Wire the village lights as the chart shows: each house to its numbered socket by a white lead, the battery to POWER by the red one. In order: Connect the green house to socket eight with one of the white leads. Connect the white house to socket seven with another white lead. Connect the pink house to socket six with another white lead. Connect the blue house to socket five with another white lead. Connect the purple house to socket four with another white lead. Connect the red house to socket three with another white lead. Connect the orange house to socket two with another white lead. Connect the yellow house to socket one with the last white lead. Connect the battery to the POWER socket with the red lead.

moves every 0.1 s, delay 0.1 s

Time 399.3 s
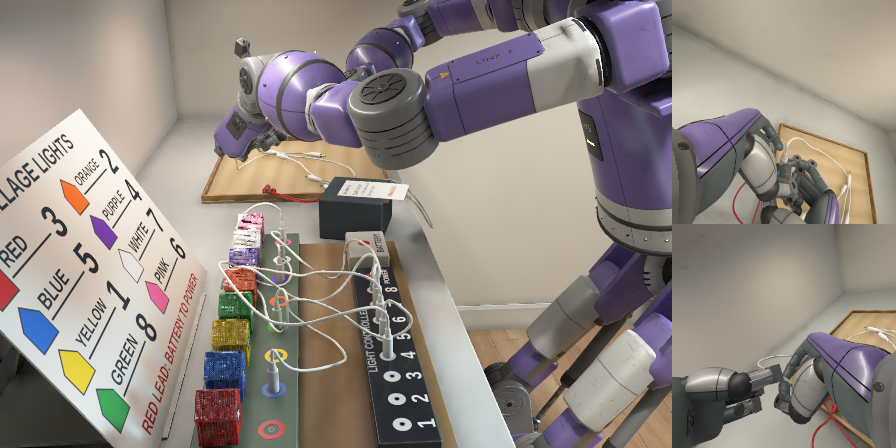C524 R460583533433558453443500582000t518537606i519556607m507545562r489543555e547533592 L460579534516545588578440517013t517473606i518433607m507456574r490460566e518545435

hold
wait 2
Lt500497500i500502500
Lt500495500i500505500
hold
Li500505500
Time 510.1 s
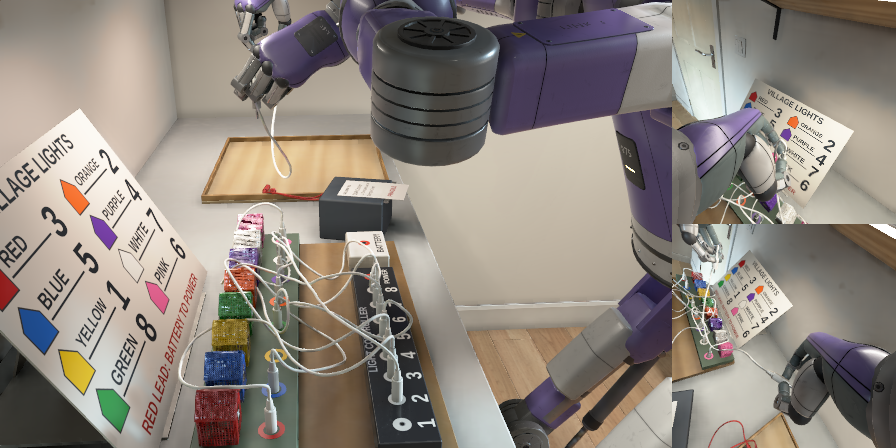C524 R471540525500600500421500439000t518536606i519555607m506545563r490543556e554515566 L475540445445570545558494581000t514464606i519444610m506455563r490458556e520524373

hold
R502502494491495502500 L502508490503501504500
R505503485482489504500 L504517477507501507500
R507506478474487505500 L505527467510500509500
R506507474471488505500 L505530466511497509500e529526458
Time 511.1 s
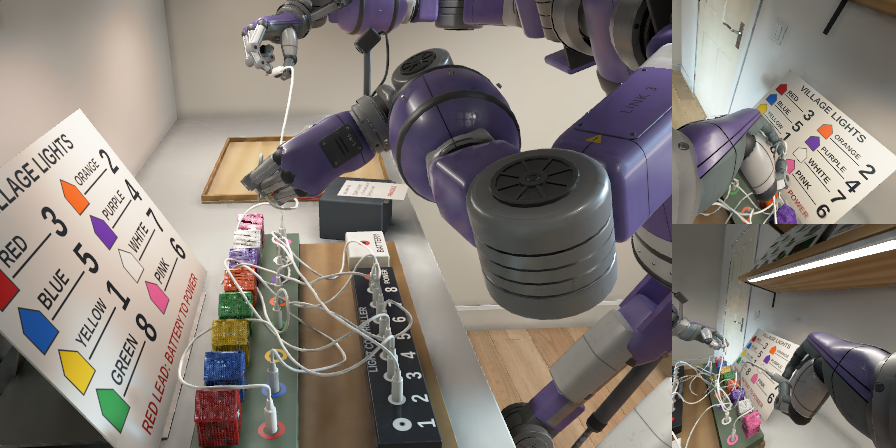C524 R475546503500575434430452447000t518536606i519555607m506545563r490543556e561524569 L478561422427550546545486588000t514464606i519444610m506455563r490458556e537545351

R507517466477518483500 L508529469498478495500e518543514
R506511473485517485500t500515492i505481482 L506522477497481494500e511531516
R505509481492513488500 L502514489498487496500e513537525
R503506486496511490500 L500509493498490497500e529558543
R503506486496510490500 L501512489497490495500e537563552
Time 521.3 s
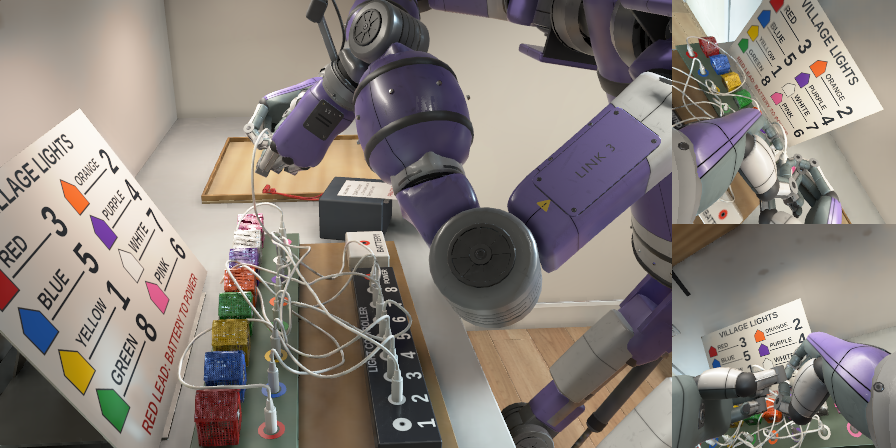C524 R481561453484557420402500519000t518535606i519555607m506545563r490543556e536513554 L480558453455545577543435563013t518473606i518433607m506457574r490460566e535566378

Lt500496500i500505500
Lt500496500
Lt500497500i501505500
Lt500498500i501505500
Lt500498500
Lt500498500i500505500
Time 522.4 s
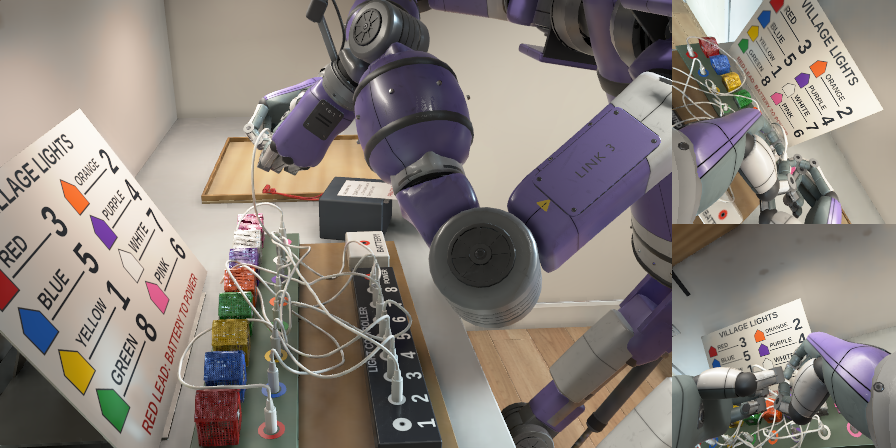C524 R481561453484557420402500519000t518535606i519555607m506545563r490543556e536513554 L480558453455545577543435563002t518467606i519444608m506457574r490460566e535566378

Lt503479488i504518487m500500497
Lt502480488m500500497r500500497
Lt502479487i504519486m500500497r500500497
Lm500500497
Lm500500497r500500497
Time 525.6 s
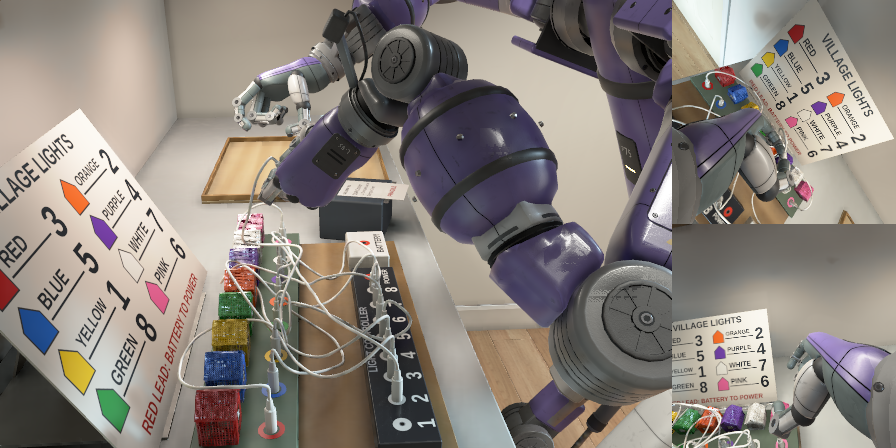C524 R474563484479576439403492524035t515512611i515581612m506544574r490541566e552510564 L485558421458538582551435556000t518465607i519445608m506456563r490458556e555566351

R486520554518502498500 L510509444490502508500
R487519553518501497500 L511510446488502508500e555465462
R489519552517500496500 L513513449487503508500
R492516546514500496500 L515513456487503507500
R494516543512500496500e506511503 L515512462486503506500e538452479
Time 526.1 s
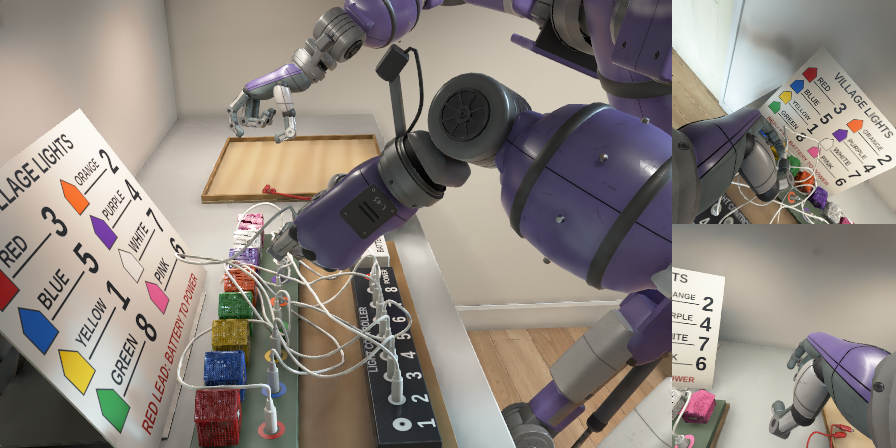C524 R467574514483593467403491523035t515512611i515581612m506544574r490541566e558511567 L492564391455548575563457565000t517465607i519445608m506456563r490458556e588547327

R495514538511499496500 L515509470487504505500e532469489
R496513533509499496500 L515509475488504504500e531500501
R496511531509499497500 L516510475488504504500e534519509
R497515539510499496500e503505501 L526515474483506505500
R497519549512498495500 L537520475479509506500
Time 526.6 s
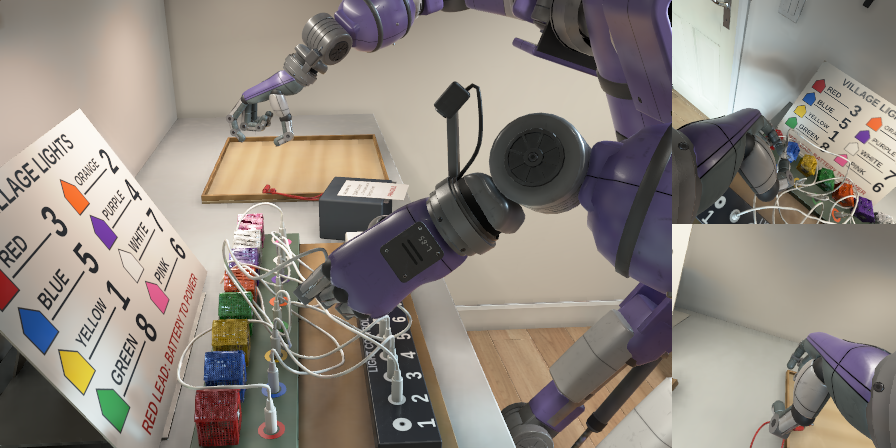C524 R465581532489598482402493520035t515512611i515581612m506544574r490541566e559514568 L499569378456559567571476567000t517465607i519445608m506456563r490458556e602543325

R498522556512498493500 L540530481478509506500
R498523554511497494500 L533537488482508505500
R498531541509498495500 L521543494489505503500
R500536523 L508541498496502501500
R500527509502500499500 L501528500
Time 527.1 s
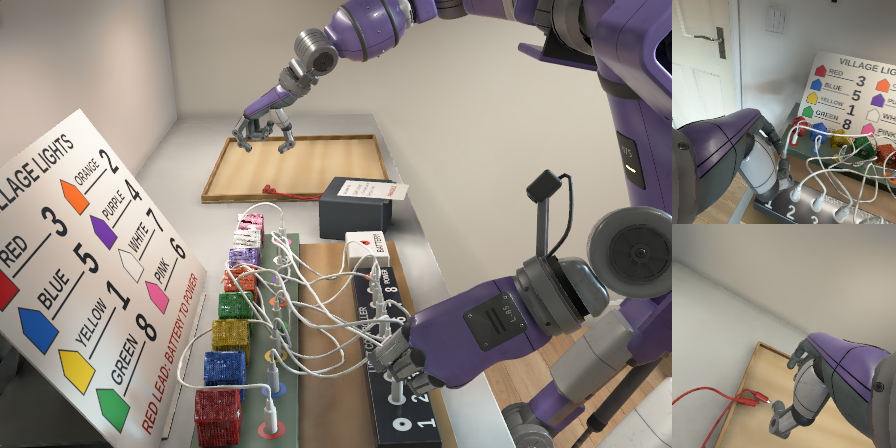C524 R465594557500600499401500516035t515512611i515581612m506544574r490541566e558517568 L515587370458574553580502560000t517465607i519445608m506456563r490458556e626551336

L500511500500500499500
R500501500
hold
hold
hold
L499505500502500503500
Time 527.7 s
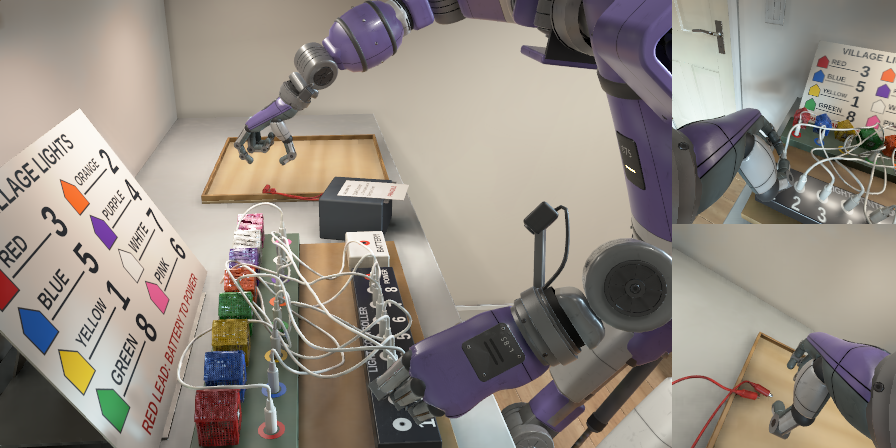C524 R465599558500600500401500516035t515512611i515581612m506544574r490541566e556518567 L515592370459574553580501560000t517465607i519445608m506456563r490458556e627554338

L499510500503500505500
L500512500502500504500
L500510500501500502500
L500508500501500501500
L500506500
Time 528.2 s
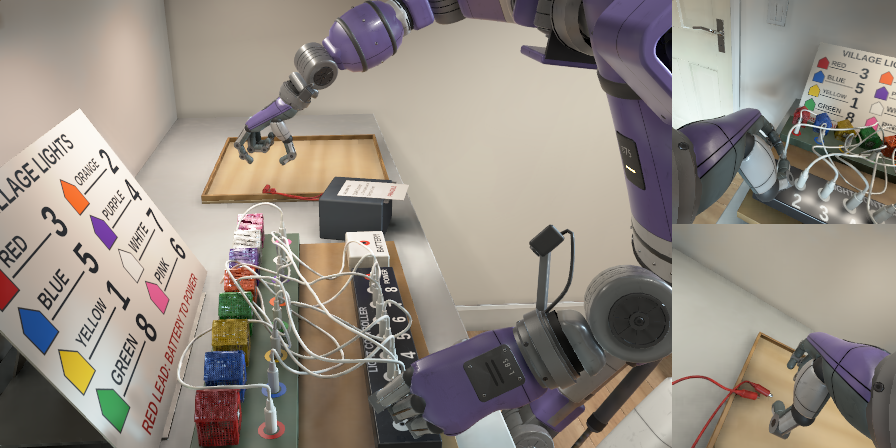C524 R465599558500600500401500516035t515512611i515581612m506544574r490541566e556518567 L515596370455570555580504560000t517465607i519445608m506456563r490458556e629556341

L501504500
hold
hold
hold
L500504500
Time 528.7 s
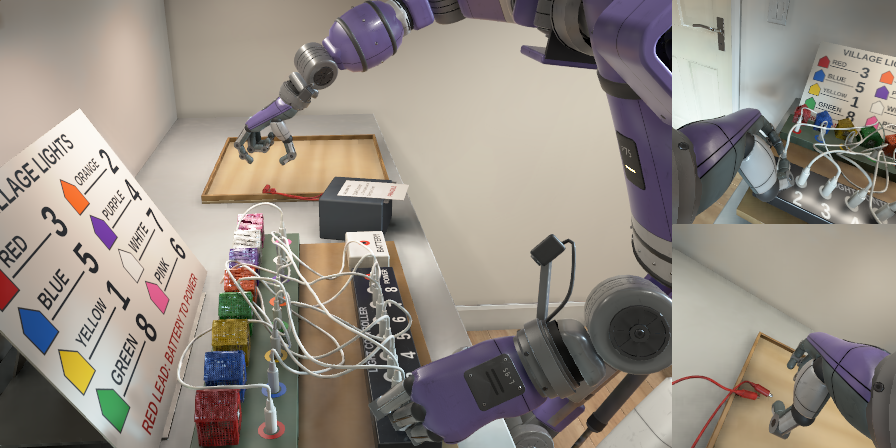C524 R465599558500600500401500516035t515512611i515581612m506544574r490541566e556518567 L515597370455570556580504560000t518465607i519445608m506456563r490458556e629557342

L500507500
L501508500
L501508499t503480488m500499500r500499500
L501507499
L501507499
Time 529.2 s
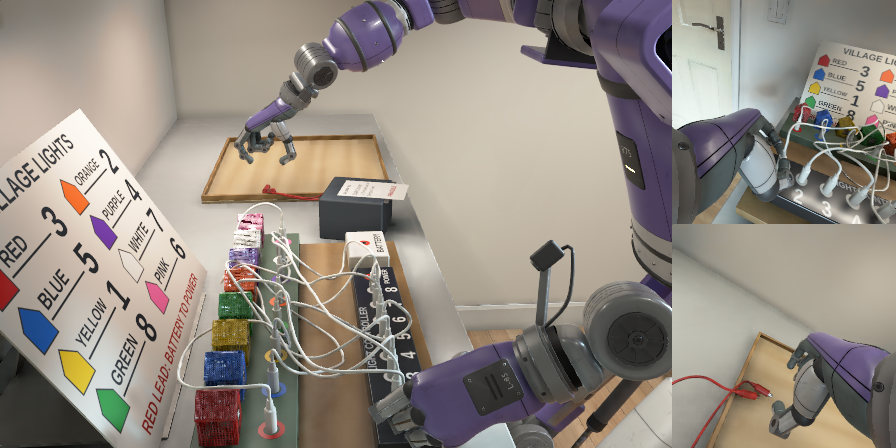C524 R465599558500600500401500516035t515512611i515581612m506544574r490541566e556518567 L515599370454570556580504560000t518465606i519445608m506455563r490457556e629558342

L501507499
L501507499
hold
hold
L502506500
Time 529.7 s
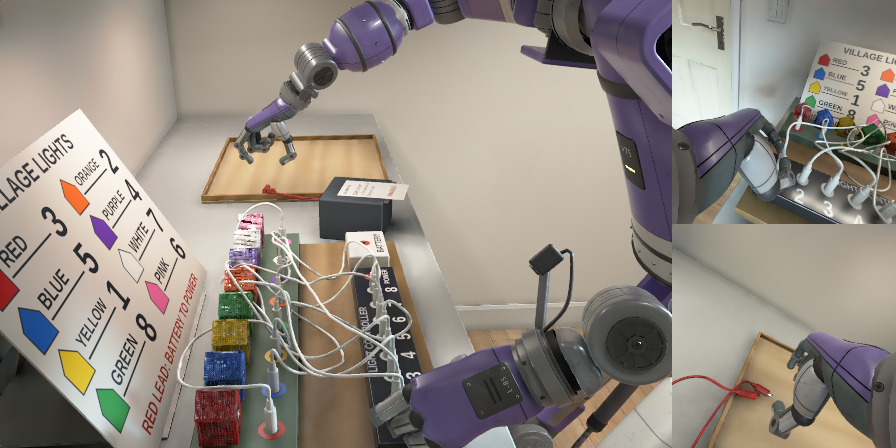C524 R465599558500600500401500516035t515512611i515581612m506544574r490541566e556518567 L514599370454570556580505560000t519465606i519445608m506455563r490457556e629558342

hold
hold
L502506499
hold
hold
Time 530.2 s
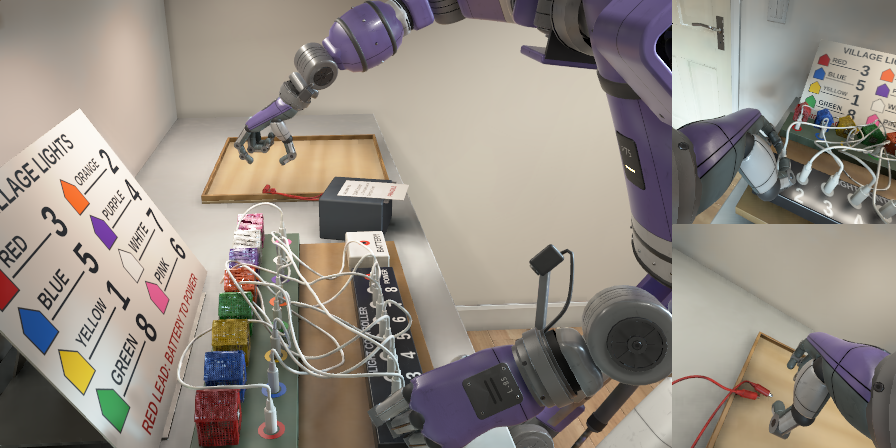C524 R465599558500600500401500516035t515512611i515581612m506544574r490541566e556518567 L515599370454569556580505560000t519465606i519445608m506455563r490457556e629558343

L502507499
hold
L502508499
hold
hold
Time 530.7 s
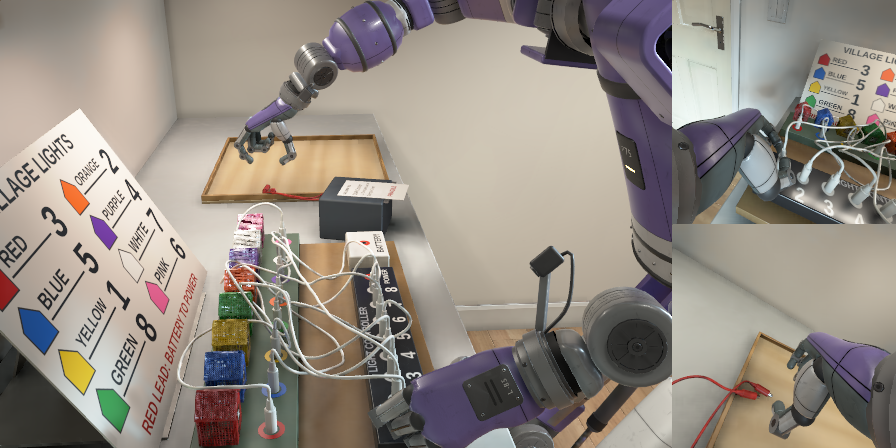C524 R465599558500600500401500516035t515512611i515581612m506544574r490541566e556518567 L515600370455570555580504560000t519464605i519445608m506455563r490457556e629559343

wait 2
Rt501505496i501495496 L501502500t500490495i502511493
Rt502511496i502489496 L500500500500500500500t500501500i500501500
Rt502511496i502489496 L500499500i500499500
R500502500t501510498i501492499 L500499499t500502500i500498500
R500514499t500501499i500495499 L503495496t500502500
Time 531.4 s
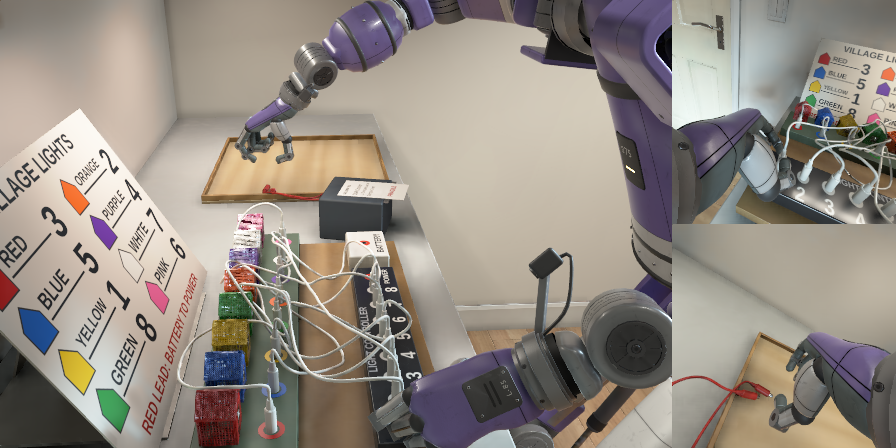C524 R465599558500600500401500516019t517522607i517570608m506544574r490541566e556518567 L515600370454570555580505560002t519466606i519443609m506455563r490457556e629559343

R499527498500499500500t500499500i500497500 L507489491t500503501i500498499e506481491
R499533498t500498500 L512476486t499508501i499490499m500501504r500502504
R500531498t500503500 L514465483t499507501i499491500m500502507r500501505
R500521499t500502500 L512463486t499503500m500502507r500501505
R500513500t500504499i501495499m500500499r500500499 L509468489t499500499m500501507r500501505
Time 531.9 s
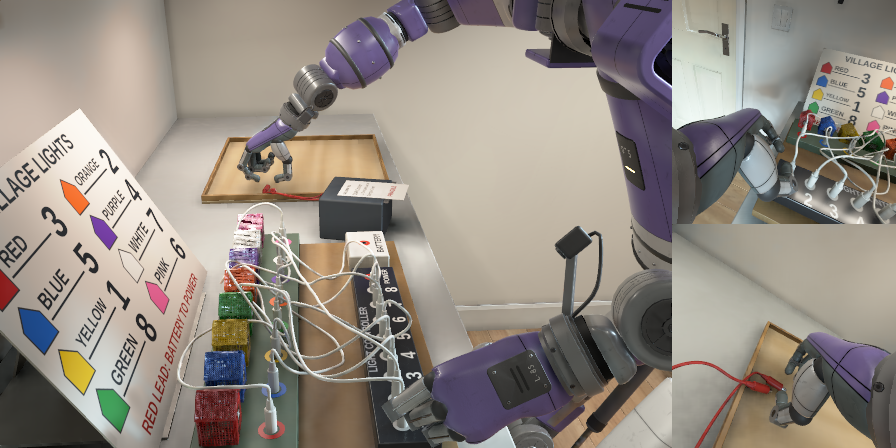C524 R465612557500600500401500515015t517524607i517567608m506544574r490541566e550523564 L520589364454570555580504560013t519474607i518434608m506456568r490458560e634543338

Rt500501500i500499500m500500501r500499500 L505481494r500501505
Rt500503499i500497499m499500500 Lm500499503r500501504
Rt500501500i499503500m500500501r500500501
Lt500500501m500500501
Ri500502501
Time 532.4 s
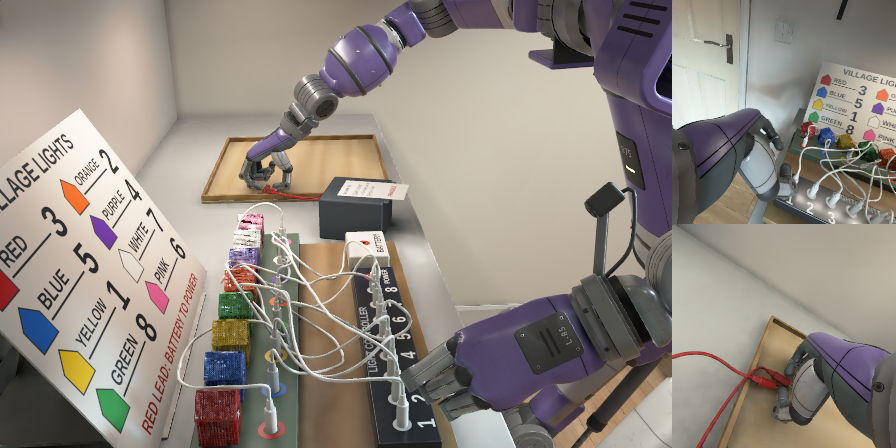C524 R465614557500600500401500515011t517528606i518565607m506544574r490540566e550524564 L521582362455570556580504560013t518473606i518433608m506456574r490459565e636539337

hold
Rt501502500i500498500
Rt501505500i501495500
Ri500495500
Ri500495500
Ri500495500
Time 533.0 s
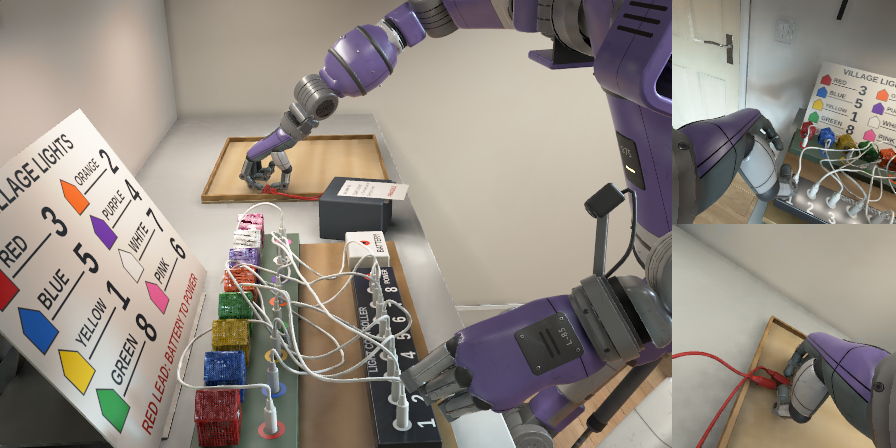C524 R465614557500600500401500515006t518532606i518562608m507544574r490540566e550524564 L521582362454570555580504560013t518473607i518433608m506457574r490459566e636539337

Rt500501500i501495500
Rt500502500i501495500
Rt500503500i501495500
Rt500502500i499500500
Rt501506496i501494496m500500499r500500498
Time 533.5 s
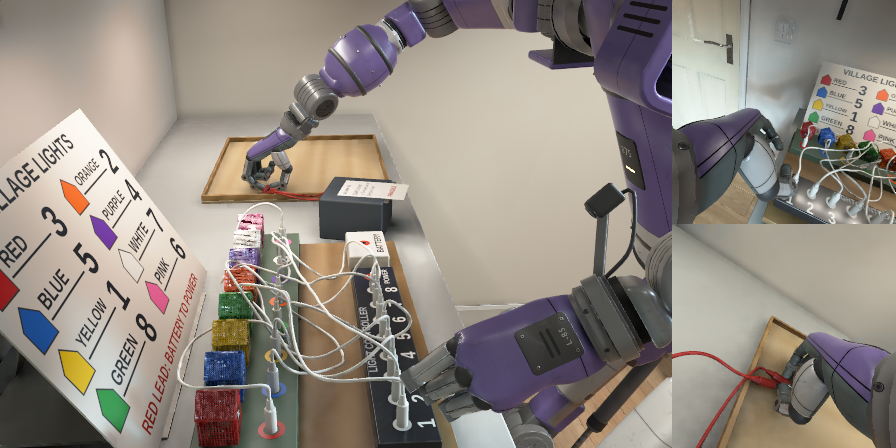C524 R465614557500600500401500515001t518534607i519556608m507544574r490540566e550524564 L521582362454570555580504560013t518473607i518433608m506457574r490459566e636539337

Rt502514492i503487491m500500497r500500497
Rt502519488i504481487
Ri504483488m500500497r500500497
R500500500t502519489i504481487m500500497r500500497
Rm500500497
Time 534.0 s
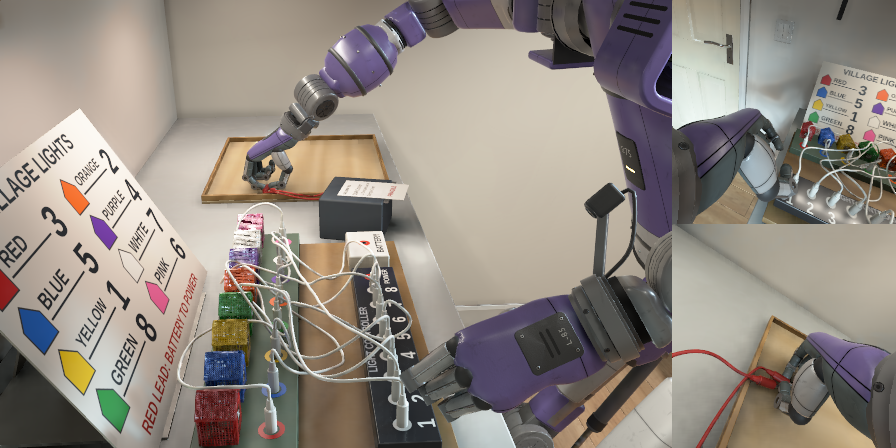C524 R465614557500600500401500515000t518536605i519555607m507544570r490540562e550524564 L521582362454570555580504560013t518473607i518433608m506457574r490459566e636539337

Rm500500497r500500497
Rm500500497
L497498500501499500500
R500497502m500500497r500501497 L485491496504491502500
R501494504 L471482494507482505500
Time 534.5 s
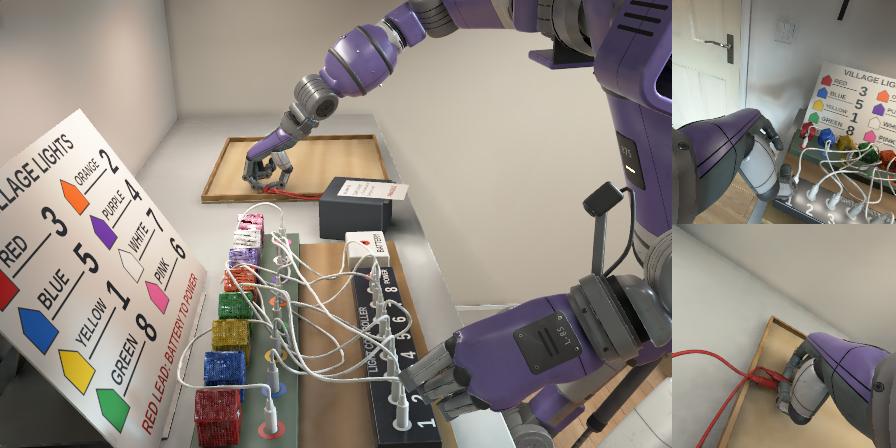C524 R465614557500600500401500515000t518536605i519555607m507544567r490541559e550524564 L520582362454569556579504561013t518473607i518433608m506457574r490459566e636539337

R502491509m500500497 L457475496510477508500
R504489514m500501498r500501499 L451472503512479509500e453557509
R509486520e518498509 L454477520514492511500e453539505
R515481522 L461484538514506513500e461527504
R522477517 L469489552512514514500e467521505
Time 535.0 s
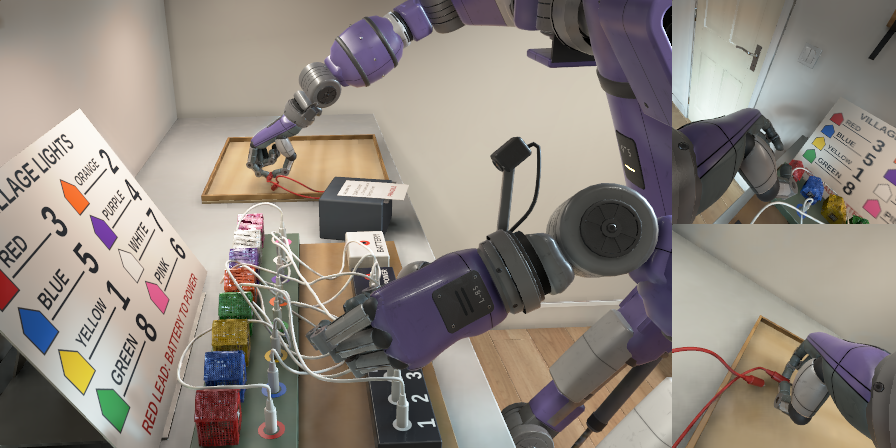C524 R467608564500600500401500515000t518536605i519555608m507545563r490542557e554522566 L498570366431549553560499580013t518473607i518433608m506457574r490459566e619564341

R523473507498501501500 L474490557511517513500e468518506
R516475491494503501500 L478490560508516510500e466519509
R506479477490505501500 L482491560506513506500e464521514
R498482468487507502500 L484490563504511504500
R494486466487507503500 L485489562503510503500
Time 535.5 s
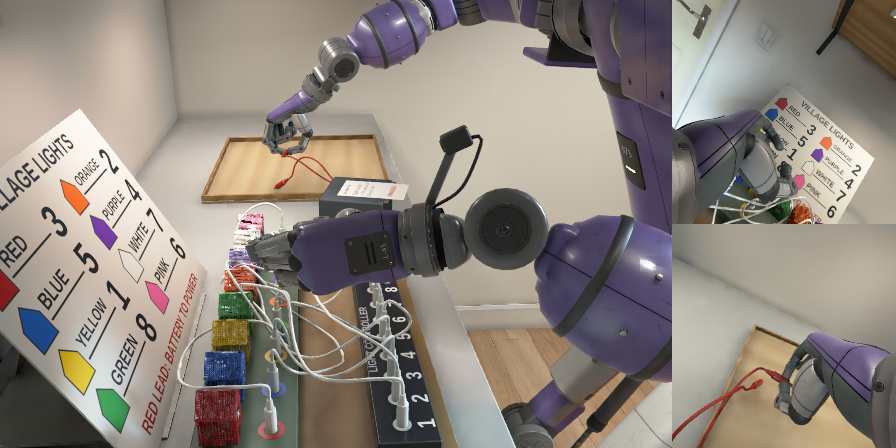C524 R475596561497600491402499520000t518536605i519555608m507545563r490542556e568520571 L486564396440528575578499562013t518473607i518433608m506457574r490459566e601575346

R493487464486507503500 L486489564503509500500
R493487464486507503500 L486490562502508497500
R493487465486507504500 L486492562502506493500e449513538
R493487465486507505500 L486494563501504488500e445508544
R493487465485507506500 L486496564501503484500e443503551
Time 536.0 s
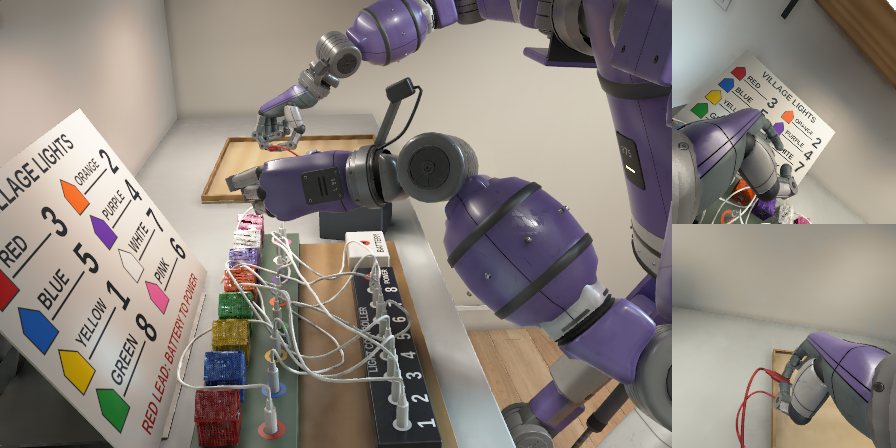C524 R471588540487593466406500534000t518537605i519555608m507545563r490542556e568520571 L478559432453528584585490551013t518473607i518433608m506457574r490459566e572586368

R493487464485507506500 L485496566500502481500e441496557
R493488465485506506500 L485497564500502480500e441483547
R494488465485506507500 L486496563500502481500e439468532
R494487464485506507500 L485496562500502481500e439457524
R494488463485507507500 L485497563499501480500e442449526
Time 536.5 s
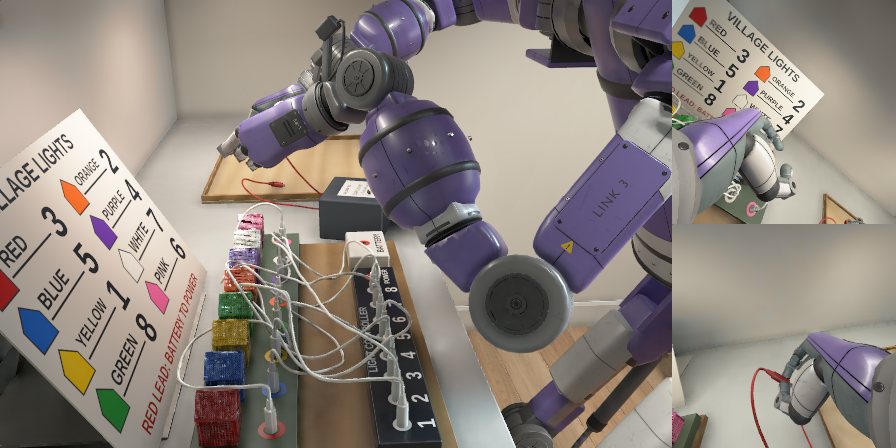C524 R467582523473580447410499544000t518536605i519555608m507545563r490542556e566520570 L472557463466540585580464548013t518473607i518433608m506457574r490459566e547580387

R493488464485507508500 L484499563499501481500e454452536
R494489466485506509500 L484502562500501483500e467457543
R495490471487505508500 L487510554501501489500e479466534
R496491476489505506500 L490515544501501495500e485472522
R497495485493503504500 L494513525e492483510
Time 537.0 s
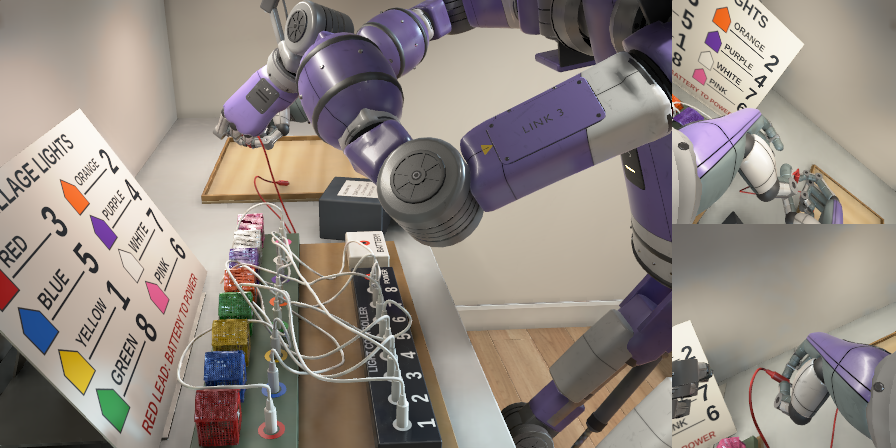C524 R463575504457560432416500554000t518537605i519555608m507545563r490542556e560525568 L464560495480548585568444547013t518473607i518433608m506457574r490459566e524555406

R499498495 L497506508
hold
Rt502518490i504481485r500501499 L500501499500500500500
L500500500
hold
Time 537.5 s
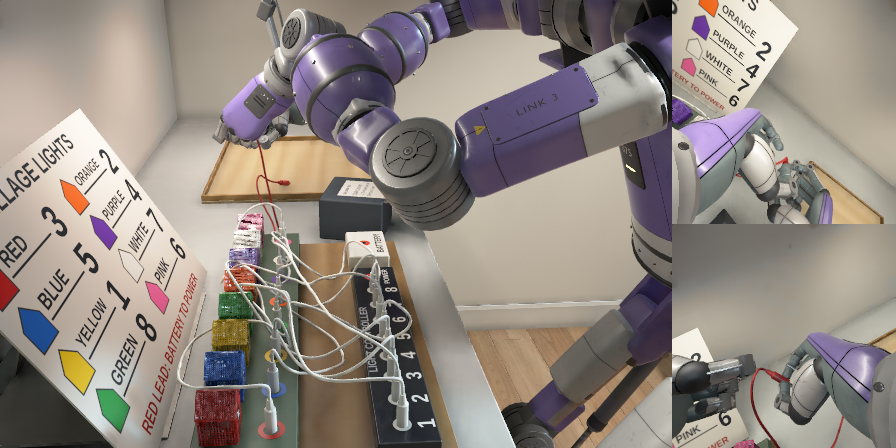C524 R463574502455557432416500555000t518536605i519555608m507545563r490543556e559525568 L464562497480548585568444547013t518473607i518433608m506457574r490459566e524553407

hold
hold
L499513508501498501500e499498501
L497524515501497502500e498496504
L496523515e498496505
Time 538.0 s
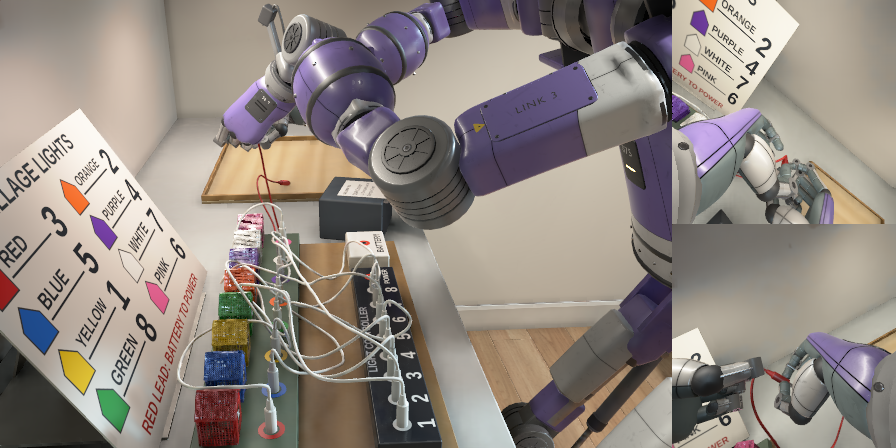C524 R463574502455557432416500555000t518536605i519555608m507545563r490543556e559525568 L463565499478547585568445548013t518473607i518433608m506457574r490459566e524553407

L497514510e498496504
L499506504e499497502
L500502501
hold
hold
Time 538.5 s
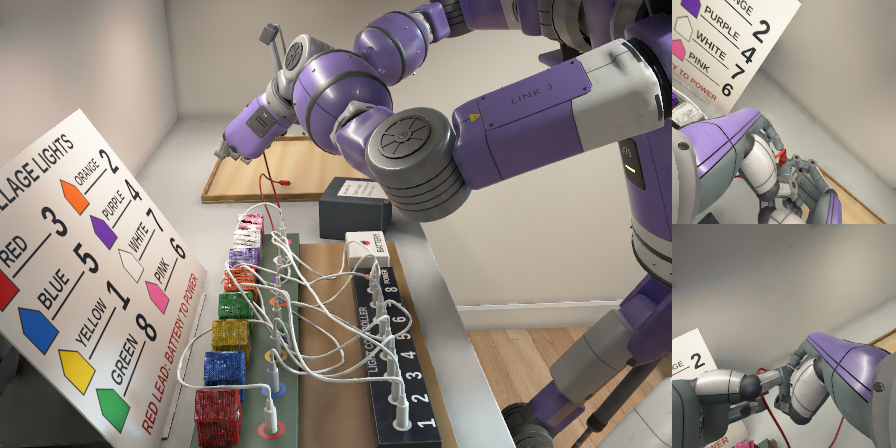C524 R463574502455557432416499555000t518536605i519555608m507545563r490543556e559525568 L462570503477547585568445548013t518473607i518433608m506457574r490459566e523551409

hold
Lt500496500i500504500
Lt500495500i500505500
Li501505500
Lt500497500i501505500
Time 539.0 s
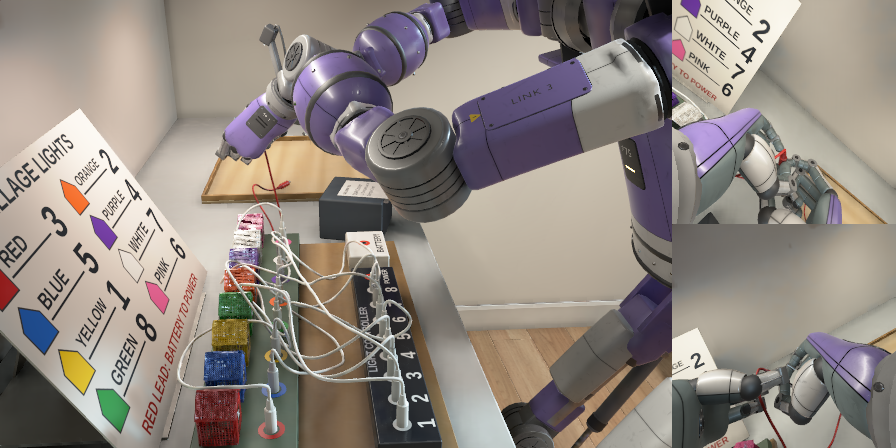C524 R463574502455557432416500555000t518537605i519555608m507545563r490543556e559525568 L462570503477547585568445548007t518470607i518437608m506457574r490459566e523551409

Li501505500
Lt500498500i500505500
Lt500498500i500505500
Lt500497500i500505500
Lt500500499i500502499
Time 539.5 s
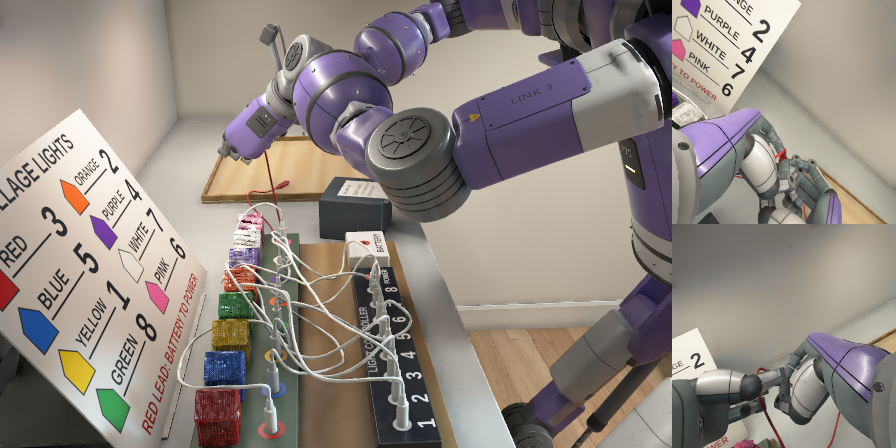C524 R463574502455557432416500555000t518537605i519555608m507545563r490543556e559525568 L462570503477547585568445548001t518467607i518444609m506457574r490459566e523551409

Lt501490494i502510494m500500498r500500499
Lt502482489i504517488m500500497r500500497
Lt503478486i505520485m500500497
Lm500500497r500500497
Lm500500497r500500497
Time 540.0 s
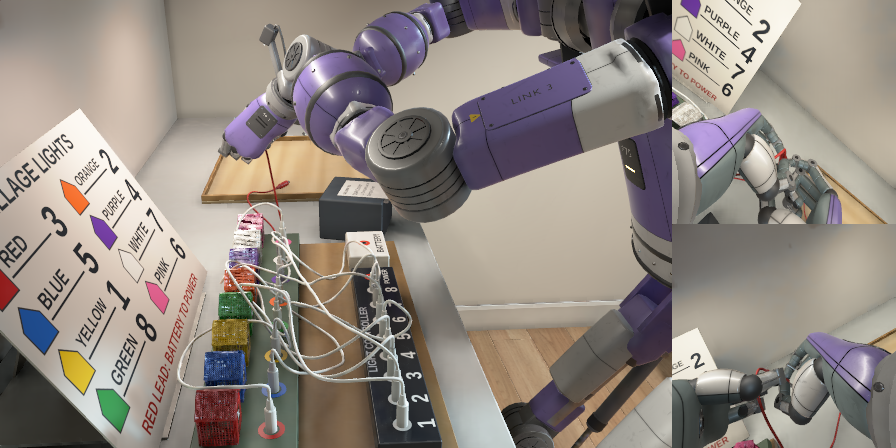C524 R463574502455557432416500555000t518537605i519555608m507545563r490543556e559525568 L462570503477547585568445548000t518466607i519444608m507457571r490459563e523551409

Lm500500497
Lt503478486i505521485m500500497r500500497
hold
Lm500500497r500499497
hold
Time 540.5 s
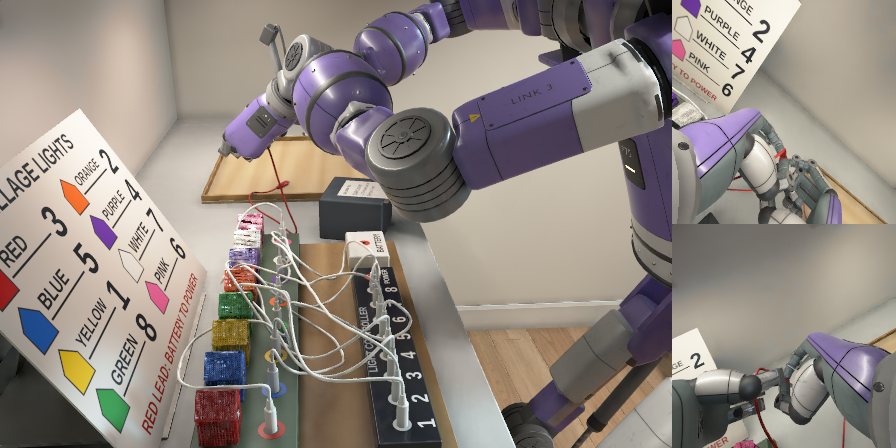C524 R463574503455557432416500555000t518537605i519555608m507545563r490543556e559525568 L462570503477547585568445548000t518465607i518444609m507457566r490459559e523551409

hold
Li505522484m500499498r500499498
hold
Rt501510495i502488492
Rt500501500i500498500 Le498496498
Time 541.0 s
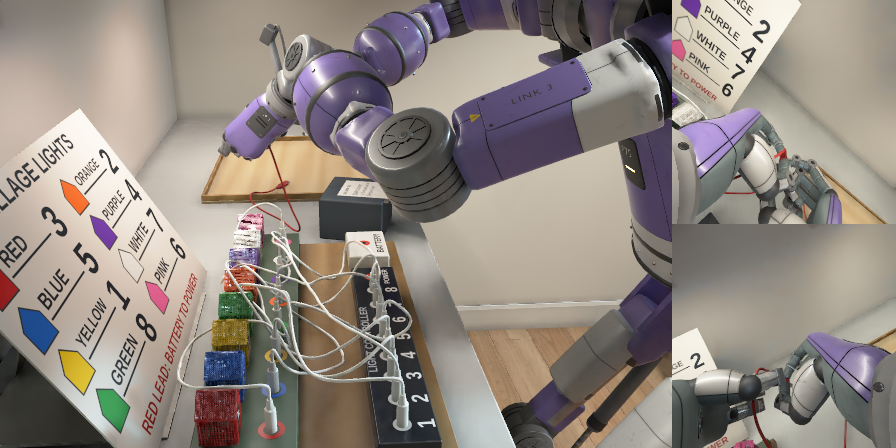C524 R463574503455557432416500555000t518536605i519555608m507545563r490543556e559525568 L462570503477547585568445548000t518465607i519445609m507456564r490458556e523551409

Rt500499500i500501500 L500500501
Rt500498500i499502500
Rt500498499i500502499
Rt500497500i499502499
Rt500492501i499509500m500499504r500499503
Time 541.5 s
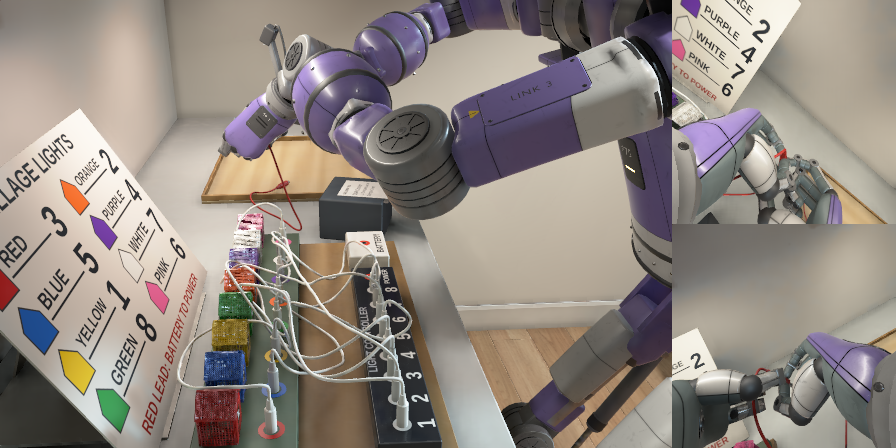C524 R463574502455557431416500555003t517533605i519558608m507545563r490543556e559525568 L462570503477547585568445548000t518465607i519445609m507456564r490457556e522550409

Rt499488502i497516500m500500506r500497506
Rt498484503i498519500m500500506r500498507
Rt497484507i498516504m500500506r500498506
Rt499490504m500499505r500500505
hold
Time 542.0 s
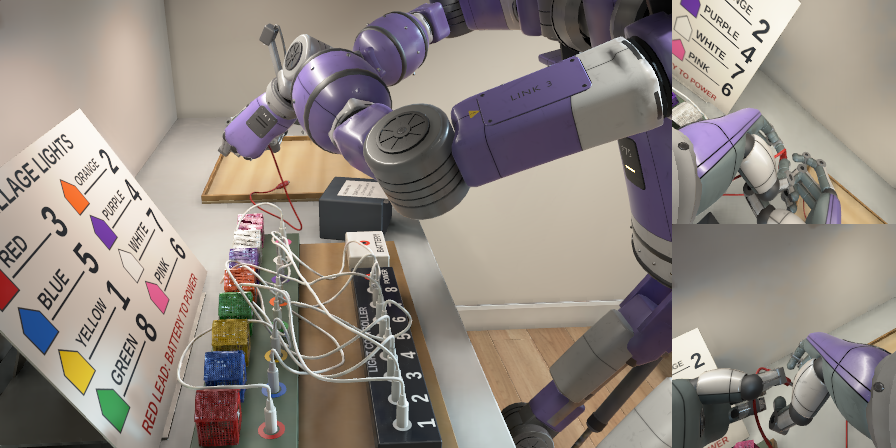C524 R463574502455557432416500555032t515515611i516580610m507544571r490540563e559525568 L462570503477547585568445548000t518465607i519445609m507456564r490457556e522550409

Rt500499499m499500502r500500502
Le497495497
hold
Le497493496
R503496506 L499499499
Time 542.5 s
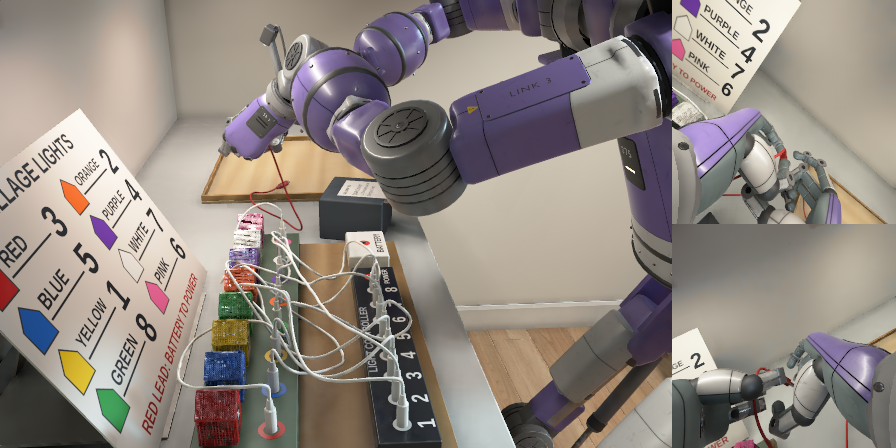C524 R463574502455557432416500555035t515512611i516582612m506544574r490540566e559526568 L462571503477547585568445548000t518465607i519445609m507456564r490457556e522549408

R511488518501500500500 L498499496e496492494
R513486531506501500500 L497500494e496493492
R506493540517503501500 L496498493e498495492
R497503543525504500500 L495499492
R493511546530505497500 L494498491
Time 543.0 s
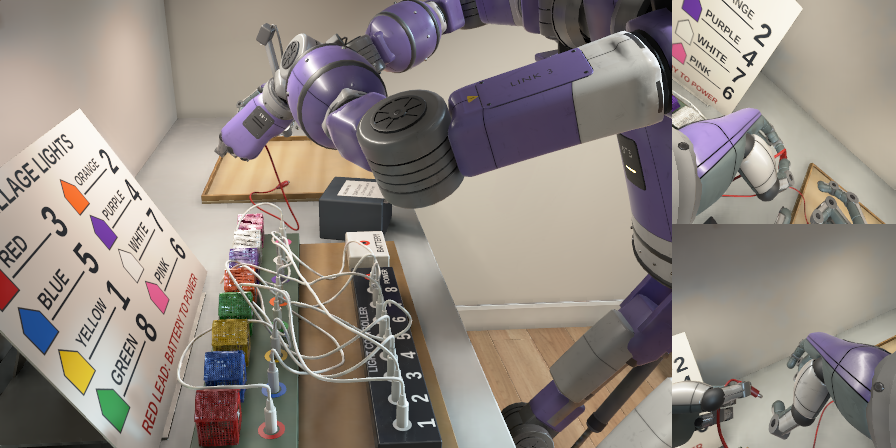C524 R466570516453567442418490556035t515512611i516582612m506544574r490540566e568522571 L461570501477547585568445548000t518465607i519445609m507456563r490457556e520546405

R494516547530505493500 L495498490e501504493
R498519548527504488500 L497495489
R502521550524504484500 L499494489
R507523550520503480500 L501492491
R512525549516502477500 L503492493
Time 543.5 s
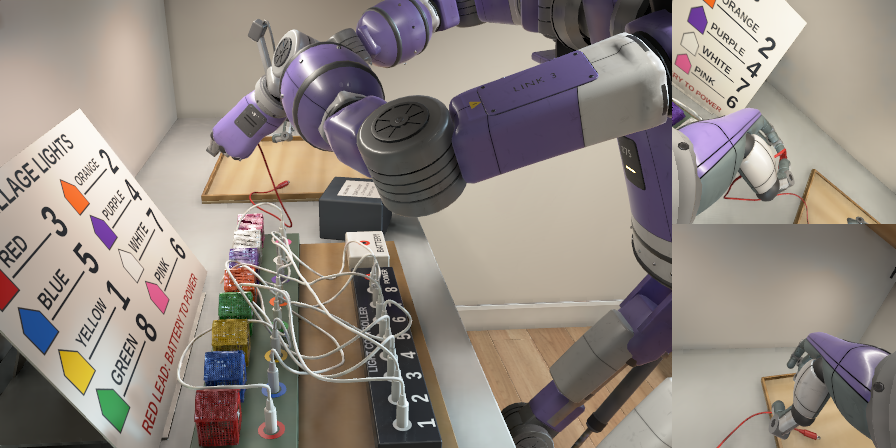C524 R465580543466592483418479554035t515512611i516582612m506544574r490540566e567521571 L459568496477547585568445548000t518465607i519445609m507456563r490457556e520546401

R517527549513501475500 L504492494
R517529541509499478500e492498498 L504493495
R513534527505499485500e491500497 L504494496
R507530514502500493500 L503496497
R504518505
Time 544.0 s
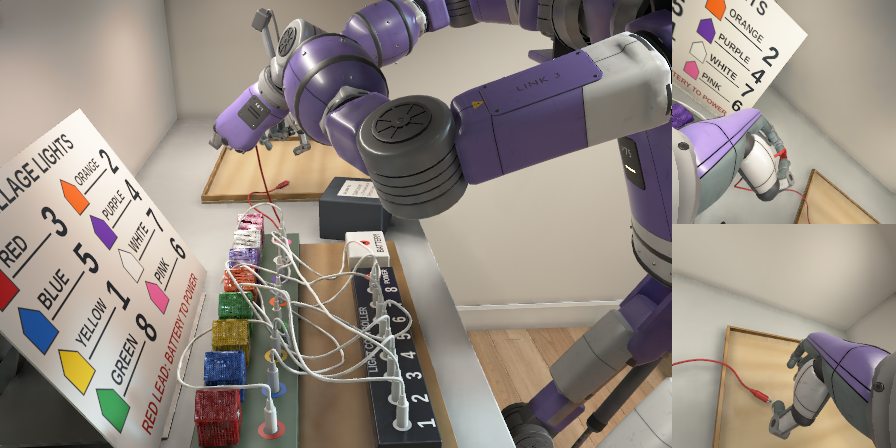C524 R474596563500600500415500552035t515512611i516582612m506544574r490540566e564521570 L461564493477547585568445548000t518465607i519445609m507456563r490457556e520546398

hold
R500500500
hold
hold
hold
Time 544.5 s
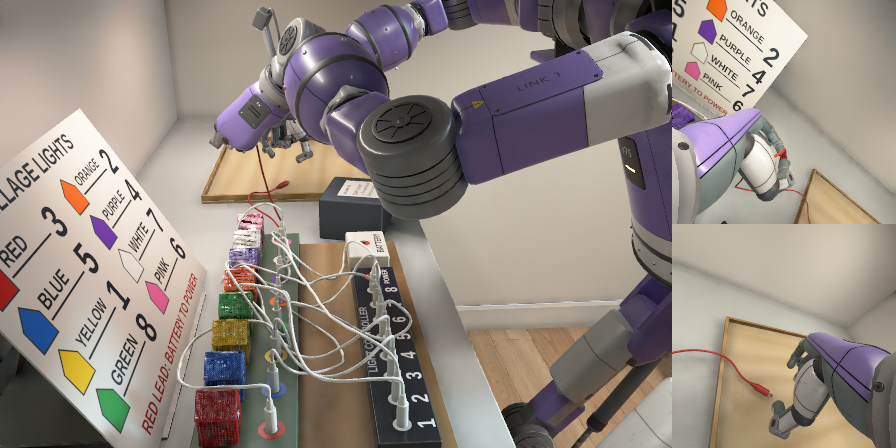C524 R474599564500600500415500553035t515512611i516582612m506544574r490540566e563522569 L461564493477547585568445548000t518465607i519445609m507456563r490457556e520545398

hold
hold
R499514498t500502498i500498498
R498528497t501507496i501492496
R498534498501499500500t502512496i502488496
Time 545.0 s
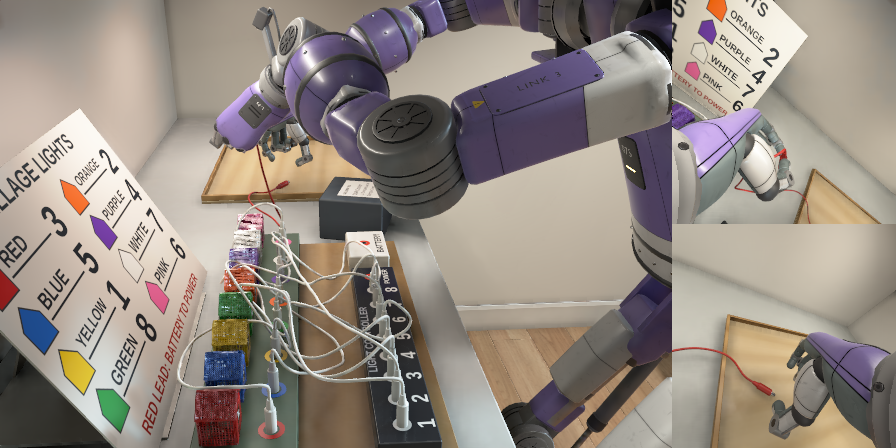C524 R474603563500600500415500552034t515513610i516581611m506544574r490540566e562522569 L461564493477547585568445548000t518465607i519445609m507456563r490457556e520545398

R499531498t502511498i502489498
R500521499500500501500i500494499
R500511500t500500499i500496500
R500504500
Rt500499499
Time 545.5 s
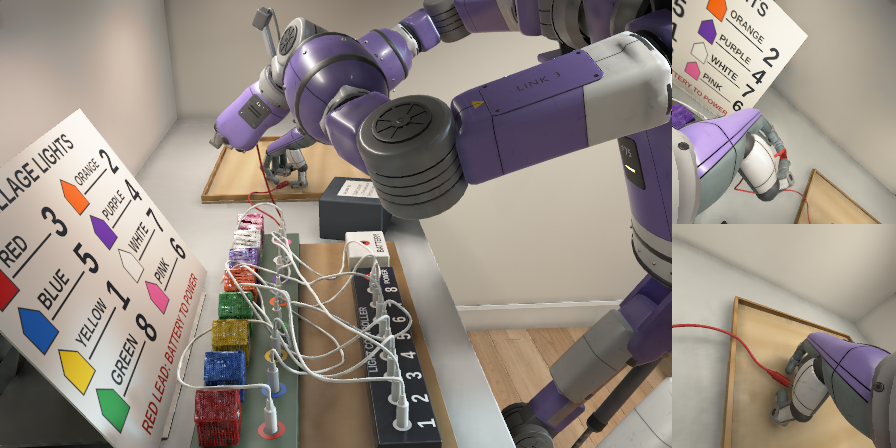C524 R474614563500600500415500552016t517524606i517568607m506544574r490540566e557527567 L461564493477547585568445548000t518465607i519445609m507456563r490457556e520545398

R500501500t500503500
hold
Rt500503500i500496499
Rt501510497i502488496m501500498r500500497
Rt501516494i503483492m501500497
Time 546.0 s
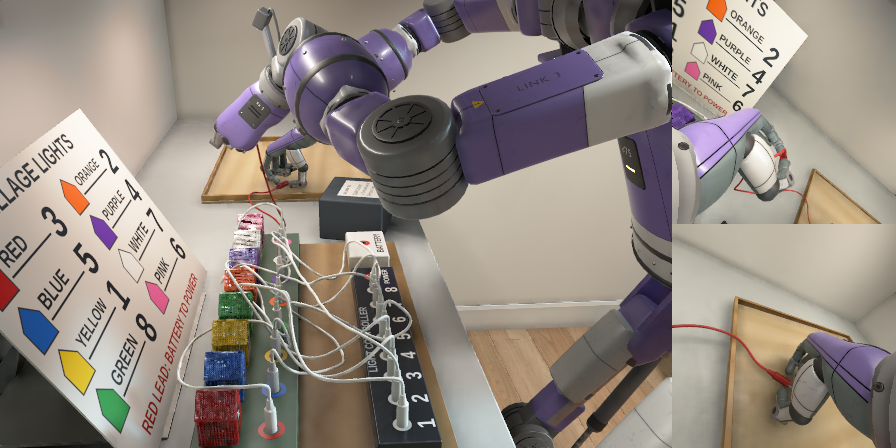C524 R474614563500600500415500552010t517528606i518564606m506544573r490540565e557527567 L461564493477547585568445548000t518465607i519445609m507456563r490457556e520545398

Rt501513495i502488495m500500497r500500497
Rt500494502i498510504m500500502r500500502
Rt500491503i498512505m500500502
Rt500495502i499502503m500500503
Rt501509497i502488496m500500499r500500499
